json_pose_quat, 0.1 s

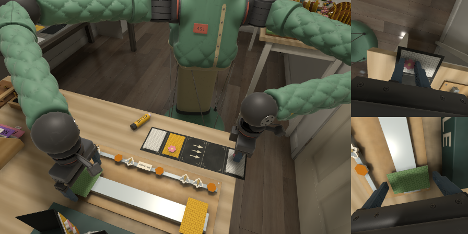R 837 -399 36, 0 0 -100, 96 -29 0, 104. L 728 59 17, 0 0 -100, 96 -28 0, 24. Camera 1097 -152 585, -68 0 -73, -2 100 3
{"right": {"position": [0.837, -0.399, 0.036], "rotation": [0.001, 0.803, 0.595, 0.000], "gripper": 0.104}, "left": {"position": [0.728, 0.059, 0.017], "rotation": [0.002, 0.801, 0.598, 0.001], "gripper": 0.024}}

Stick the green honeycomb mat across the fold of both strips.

{"right": {"position": [0.836, -0.399, 0.038]}, "left": {"position": [0.727, 0.060, 0.014], "gripper": 0.014}}
